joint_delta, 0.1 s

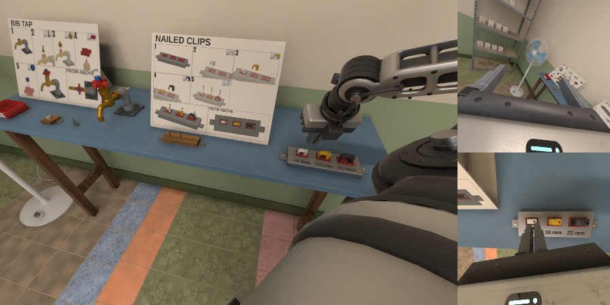R joints 49 121 -69 135 -107 56 68, 263 -480 89, 26 -23 -94, -66 -75 0, 5. L joints 7 55 71 127 -106 86 17, 326 499 424, 99 9 -7, 10 -97 23, 110. Torso joints 374. Head -40 44. Camera 103 -53 431, 55 -46 -70, -64 -77 0

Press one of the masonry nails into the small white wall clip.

R499500498500498498501495
